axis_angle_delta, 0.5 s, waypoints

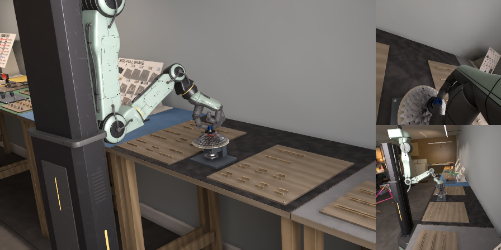R 462 -82 123, 0 0 -100, 69 -72 0, 4, tips 23 39 129, 24 69 131, 8 54 76, -13 52 68. Base. Camera -893 -1220 691, 70 65 -29, 66 -75 -8

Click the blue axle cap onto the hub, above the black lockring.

position: 0.0 0.0 -0.5; rotation: -0.90 -0.44 0.02 0.5; gripper: 0.0; thumb: 0.2 1.6 -0.6; index: 0.4 -1.6 -1.0; middle: 0.0 0.0 0.0; ring: 0.0 -0.1 -0.1
base: 0.0 0.0 -0.1
